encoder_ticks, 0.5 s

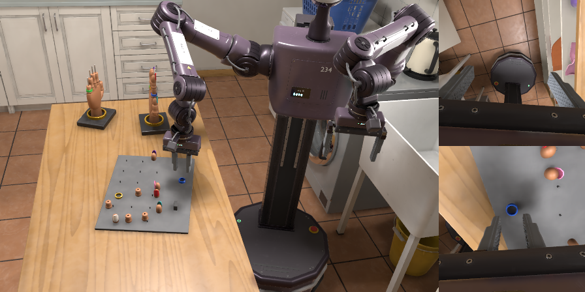R joints -15 119 4 118 -65 18 131, 386 -398 950, 0 0 -100, -8 -100 0, 32. L joints 143 -1 -134 68 -77 64 144, 538 61 1184, 0 0 -100, 0 -100 0, 110. Torso joints 705. Base. Camera 1448 -215 1829, -81 -5 -59, -11 99 6
1876,3397,2090,3390,1308,2254,3540,32,3675,2042,521,2822,1168,2776,3681,110,705,0,0,2048

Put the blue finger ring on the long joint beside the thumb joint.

1821,3385,2093,3383,1341,2217,3542,32,3675,2042,520,2821,1169,2777,3681,110,705,0,0,2048
